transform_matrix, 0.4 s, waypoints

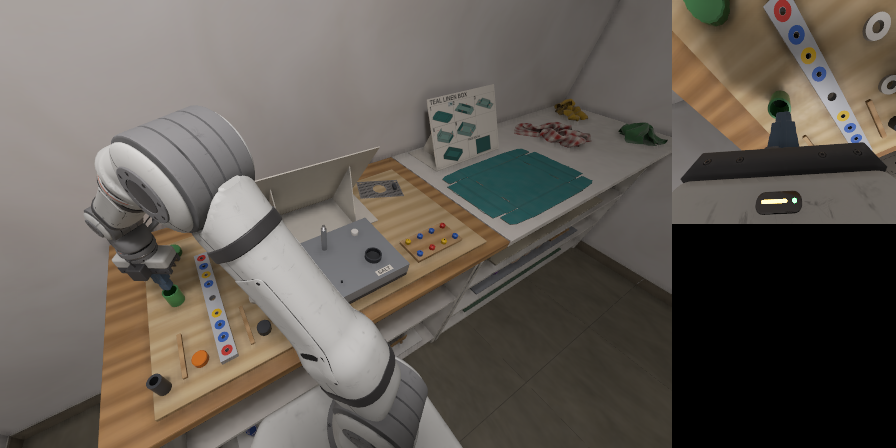R 529 294 97, 1 0 -100, -50 -87 -1, 0. Base. Camera -4 111 660, 64 -35 -69, -48 -88 0
matrix: 0.866 -0.500 0.008 0.529 -0.500 -0.866 0.002 0.294 0.006 -0.005 -1.000 0.097; gripper: 0.000
base: 0.000 0.000 0.000

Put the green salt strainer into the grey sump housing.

matrix: 0.866 -0.500 0.010 0.533 -0.500 -0.866 0.006 0.301 0.006 -0.010 -1.000 0.097; gripper: 0.002
